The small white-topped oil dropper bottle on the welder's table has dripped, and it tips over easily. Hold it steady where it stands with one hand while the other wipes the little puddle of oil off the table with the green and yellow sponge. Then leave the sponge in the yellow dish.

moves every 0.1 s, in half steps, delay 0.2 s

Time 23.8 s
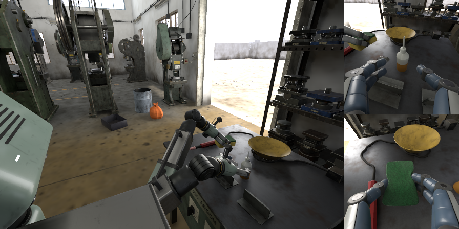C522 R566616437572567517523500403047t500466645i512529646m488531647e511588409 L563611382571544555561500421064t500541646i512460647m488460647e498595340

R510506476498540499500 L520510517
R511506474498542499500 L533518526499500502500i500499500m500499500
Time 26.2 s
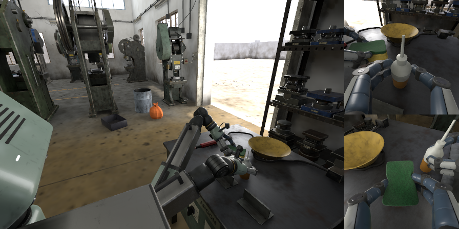C522 R573620421563566460446499416047t500466645i512529646m488531647e523591427 L577620392571545554561500421036t500526646i512474646m488472646e512600349

hold
R501508498502500501500
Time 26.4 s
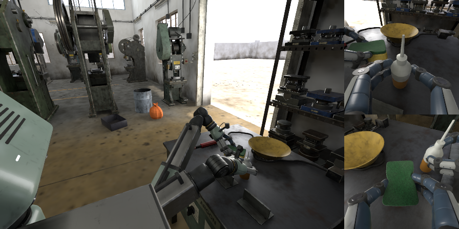C522 R573620421563566460446499416047t500466645i512529646m488531647e523591427 L577620392571545554561500421036t500526645i512474646m488472646e512600349

R505518496
R511532493
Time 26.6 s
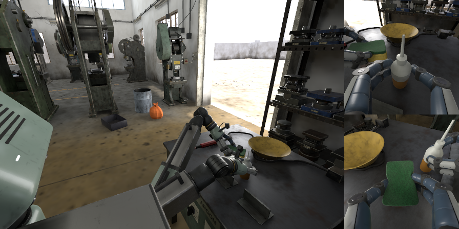C522 R573620421563566460446500416047t500466645i512529646m488531647e523591427 L577620392571545554561500421036t500526645i512474646m488472646e512600349

R514540492
R512540491
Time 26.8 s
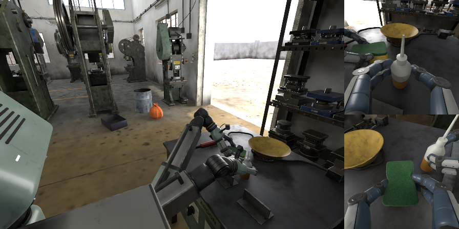C522 R574623421562567460446500416047t500466645i512529646m488531647e523592426 L577620392571545554561500421036t500526645i512474646m488472646e512600349

R507532492
R498518492
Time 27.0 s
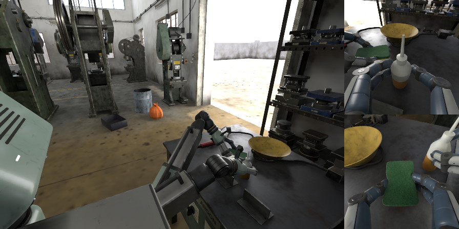C522 R575626420562567460446500416047t500466645i512529646m488531647e524595426 L577620392571545554561500421036t500526645i512474646m488472646e512600349

R485506489
R469500486
